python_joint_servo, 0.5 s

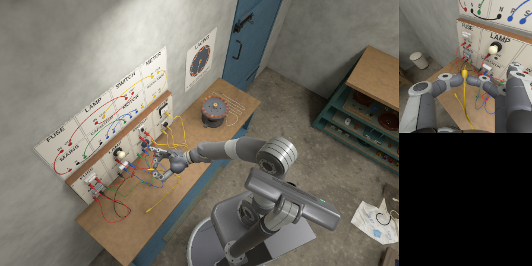R joints -14 3 12 143 -61 -50 147, 409 364 1216, 24 84 -50, 95 -31 -8, 4, tips 0 -16 159, 30 103 173, 0 12 161, -30 95 176. Torso joints 886. Base. Camera -119 443 2381, 47 -26 -85, -38 -92 7
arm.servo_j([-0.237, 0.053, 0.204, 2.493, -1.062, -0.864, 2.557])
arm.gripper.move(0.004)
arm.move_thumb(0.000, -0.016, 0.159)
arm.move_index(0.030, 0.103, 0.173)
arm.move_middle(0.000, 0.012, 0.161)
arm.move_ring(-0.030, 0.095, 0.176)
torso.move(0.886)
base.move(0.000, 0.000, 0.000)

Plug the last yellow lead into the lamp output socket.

arm.servo_j([-0.348, 0.071, 0.282, 2.458, -0.873, -0.448, 2.479])
arm.gripper.move(0.000)
arm.move_thumb(0.000, 0.001, 0.148)
arm.move_index(0.030, 0.107, 0.170)
arm.move_middle(0.000, -0.014, 0.143)
